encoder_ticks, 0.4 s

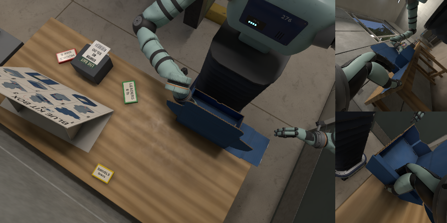R joints 46 40 -46 110 99 -102 4, 399 -106 877, 1 -29 -96, 0 96 -29, 4, tips 13 32 103, 18 49 104, 3 50 103. L joints -21 47 6 113 151 -69 -75, 297 267 897, 30 -66 -69, -28 63 -72, 32, tips 12 -13 105, 18 -57 105, 4 -58 106. Torso joints 271. Base. Camera 699 -34 1732, -27 -13 -95, -54 84 4
2574,2506,1528,3294,3174,891,2097,4,13,32,103,18,49,104,3,50,103,1808,2578,2114,3328,3765,1260,1199,32,12,-13,105,18,-57,105,4,-58,106,271,0,0,2048

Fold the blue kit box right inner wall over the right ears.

2577,2501,1516,3285,3165,884,2104,0,15,58,90,17,35,98,4,43,101,1884,2318,2225,3029,3907,876,1197,22,13,-21,105,18,-57,105,3,-57,106,271,0,0,2048
